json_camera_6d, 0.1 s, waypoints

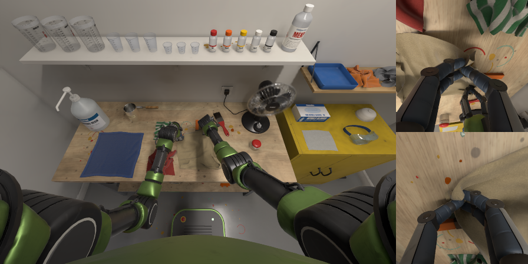R 55 2 1070, 0 51 86, -13 85 -50, 0, tips 0 -5 145, 12 4 146, -12 5 147. L -111 29 980, 19 36 91, -6 -93 37, 0, tips 0 7 145, 12 -3 147, -12 -4 147. Base. Head 0 58. Camera 1836, 0 -53 -85
{"right": {"position": [0.055, 0.002, 1.070], "rotation": [0.991, 0.114, -0.066, -0.132, 0.853, -0.505], "gripper": 0.000, "thumb": [0.000, -0.005, 0.145], "index": [0.012, 0.004, 0.146], "middle": [-0.012, 0.005, 0.147]}, "left": {"position": [-0.111, 0.029, 0.980], "rotation": [-0.980, 0.122, 0.155, -0.055, -0.925, 0.375], "gripper": 0.000, "thumb": [0.000, 0.007, 0.145], "index": [0.012, -0.003, 0.147], "middle": [-0.012, -0.004, 0.147]}, "base": [0.000, 0.000, 0.000], "head": [0.001, 1.013]}

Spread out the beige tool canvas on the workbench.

{"right": {"position": [0.071, -0.003, 1.025], "rotation": [0.991, 0.120, -0.053, -0.131, 0.892, -0.433], "gripper": 0.000, "thumb": [0.000, 0.025, 0.123], "index": [0.012, -0.021, 0.132], "middle": [-0.012, -0.022, 0.131]}, "left": {"position": [-0.103, 0.026, 0.966], "rotation": [-0.986, 0.109, 0.124, -0.058, -0.932, 0.358], "gripper": 0.000, "thumb": [0.000, -0.024, 0.124], "index": [0.012, 0.022, 0.131], "middle": [-0.012, 0.024, 0.131]}, "base": [0.000, 0.000, 0.000], "head": [-0.007, 1.011]}
